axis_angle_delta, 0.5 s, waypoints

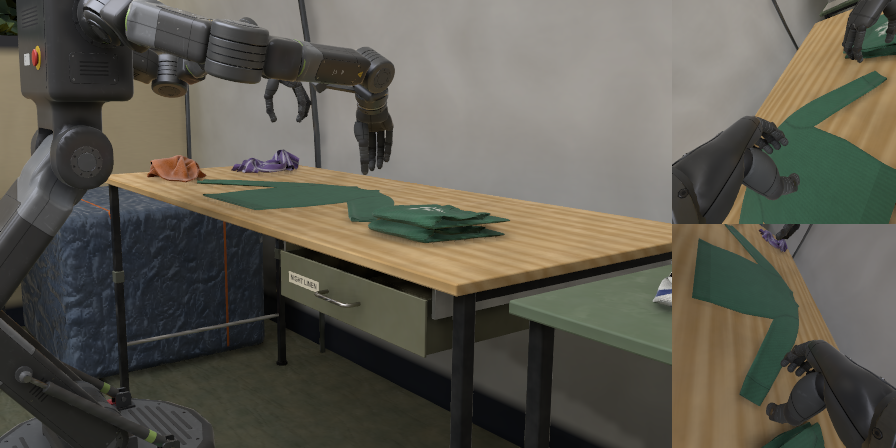R 469 -403 897, 0 0 -100, 63 78 0, 59, tips 15 11 125, 21 86 126, 4 84 125, -12 84 122, -27 86 109. L 477 -57 988, 0 1 -100, -86 51 0, 47, tips 16 -18 124, 21 -79 125, 4 -81 125, -12 -80 122, -27 -84 109. Base. Camera -466 -1696 1062, 54 82 -18, 83 -55 0

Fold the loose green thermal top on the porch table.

right position: 0.0 0.1 -5.1; rotation: -0.81 -0.36 -0.46 0.1; gripper: 5.4; thumb: 0.0 0.2 0.0; index: 0.0 -0.4 0.0; middle: 0.0 -0.3 0.0; ring: 0.0 -0.1 0.0; little: 0.0 -0.1 0.0
left position: -10.4 -7.0 -10.9; rotation: -0.01 0.01 -1.00 35.3; gripper: 5.0; thumb: 0.0 0.4 0.1; index: 0.0 -0.1 0.0; middle: 0.0 0.1 0.0; ring: 0.0 0.0 0.0; little: 0.0 0.1 0.0
base: 0.0 0.0 0.0
